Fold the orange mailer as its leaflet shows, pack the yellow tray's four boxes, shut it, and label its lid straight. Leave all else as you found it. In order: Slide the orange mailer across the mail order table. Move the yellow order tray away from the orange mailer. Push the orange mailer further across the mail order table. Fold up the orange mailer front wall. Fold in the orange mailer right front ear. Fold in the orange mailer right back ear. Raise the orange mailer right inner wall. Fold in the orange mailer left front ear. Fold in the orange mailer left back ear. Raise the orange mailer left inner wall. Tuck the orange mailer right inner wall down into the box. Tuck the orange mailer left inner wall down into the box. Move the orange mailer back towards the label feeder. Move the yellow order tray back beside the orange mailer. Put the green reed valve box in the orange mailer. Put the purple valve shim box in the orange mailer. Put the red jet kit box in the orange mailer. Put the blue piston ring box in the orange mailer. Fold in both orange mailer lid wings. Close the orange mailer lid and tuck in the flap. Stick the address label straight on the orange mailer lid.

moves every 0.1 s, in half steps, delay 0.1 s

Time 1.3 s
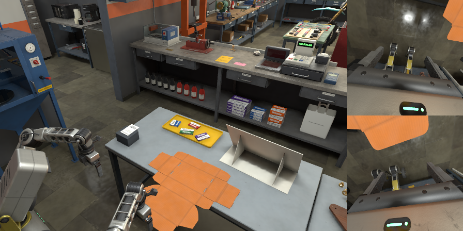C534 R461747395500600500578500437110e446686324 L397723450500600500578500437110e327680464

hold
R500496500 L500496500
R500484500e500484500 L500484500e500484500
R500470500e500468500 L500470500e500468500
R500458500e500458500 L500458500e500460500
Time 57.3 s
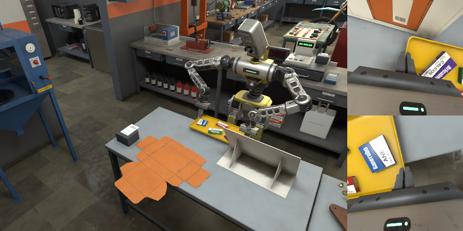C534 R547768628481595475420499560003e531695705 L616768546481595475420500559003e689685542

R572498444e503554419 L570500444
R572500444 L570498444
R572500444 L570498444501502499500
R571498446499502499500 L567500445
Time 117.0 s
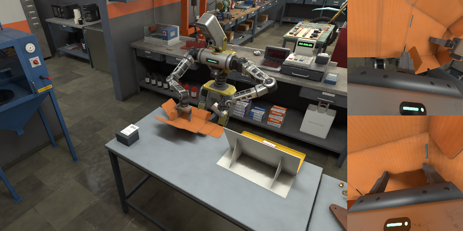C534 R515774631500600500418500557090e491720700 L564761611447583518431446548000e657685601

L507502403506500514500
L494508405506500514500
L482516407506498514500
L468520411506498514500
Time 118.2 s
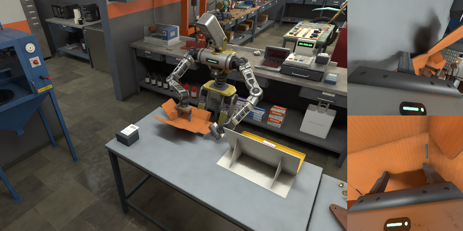C534 R515774631500600500418500557090e491720700 L548770572429566525445426539000e637701599

hold
hold
hold
hold
L503482514
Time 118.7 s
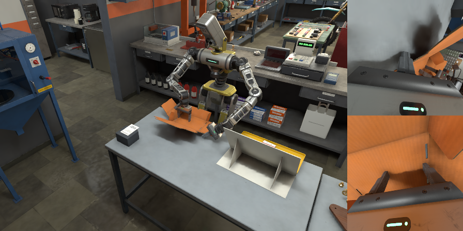C534 R515774631500600500418500557090e491720700 L546771573429566525445426539000e636702599

L508462529
L503458541
L494462548e528462496
L486468554495498493500e515456492
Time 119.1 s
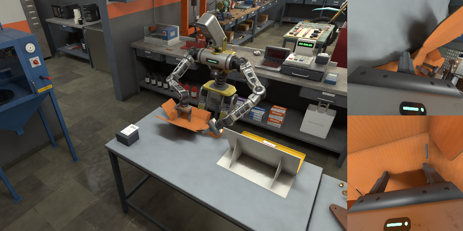C534 R515774631500600500418500557090e491720700 L547765579429566524445426539000e642697598

L477478555488496486500e499454489
L467490551484496482500e468448482
L457502544481494482500
L451514533481494482500
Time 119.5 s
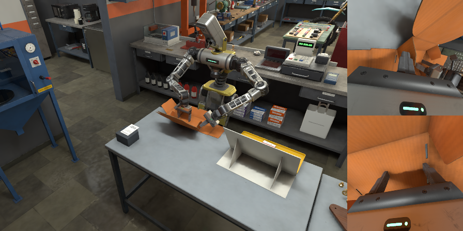C534 R515774631500600500418500557090e491720700 L542759591435574517438435543000e641687596

L449526524481496482500
L450540511482496481500
L460542499487496485500
L505504494501498501500
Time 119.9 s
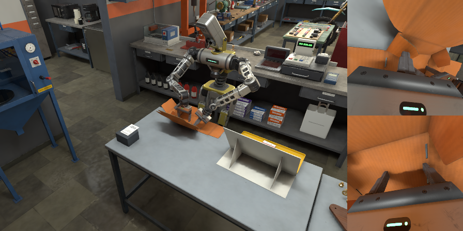C534 R515774631500600500418500557090e491720700 L531764597445583503429451550000e622679593

L548464492518502516500
L557460479524504522500e606516505
L548478468524506519500e597550515
L550490469522502515500e583554522
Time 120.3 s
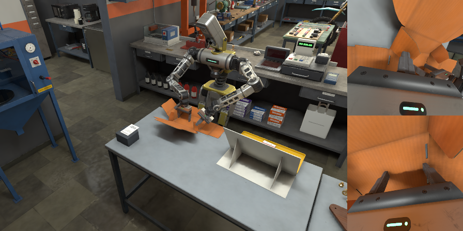C534 R515774631500600500418500557090e491720700 L536761596441580508432444547000e633681594

L560494479520488505500e569522519
L567498488521478495500e560498517
L568502494524474492500
L568504494524474492500
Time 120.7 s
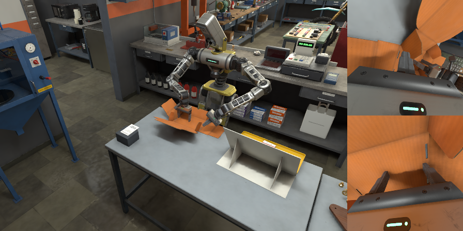C534 R515774631500600500418500557090e491720700 L550759590434574517433433531000e649687598

L569504495522474490500
L569504498522474490500
L567506501522474490500
L567510504522474490500
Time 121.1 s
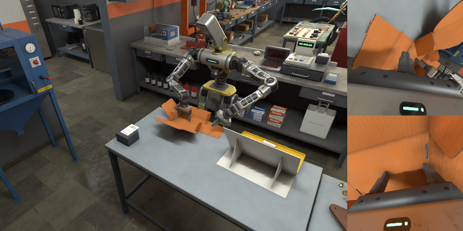C534 R515774631500600500418500557090e491720700 L566759590436575517425434505000e661684603

L567514507522474490500
L567516510524474492500
L566514511524474492500
L566514511522476490500
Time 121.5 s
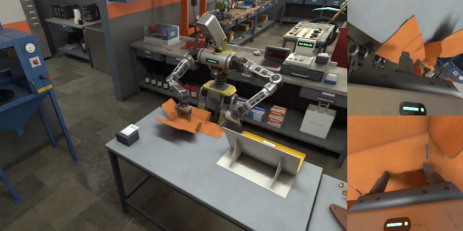C534 R515774631500600500418500557090e491720700 L581761592437576517422441478000e671682609

L567516510522476490500
L557512509518478492500
L529508504
L504504501503498500500
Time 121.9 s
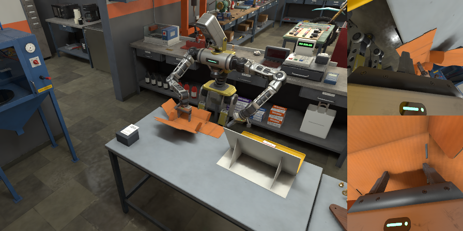C534 R515774631500600500418500557090e491720700 L595764594439577518425451455000e678680616

hold
hold
L499542499
L496584502
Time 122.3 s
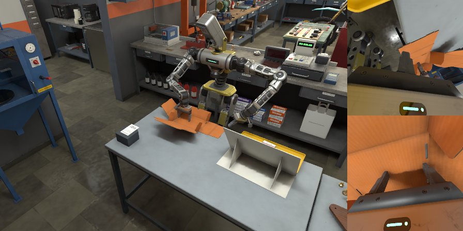C534 R515774631500600500418500557090e491720700 L596764595439577518426452454000e679679616

L481594512
L466576523e450536465
L467522519
L475464507497502500500
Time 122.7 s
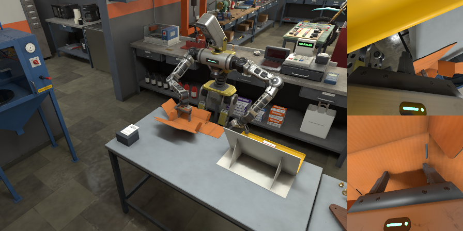C534 R515774631500600500418500557090e491720700 L592782598439577518426452454000e670687609

L480432504489512503500
L483424504482522508500
L480426507479526511500
L478430510476526511500
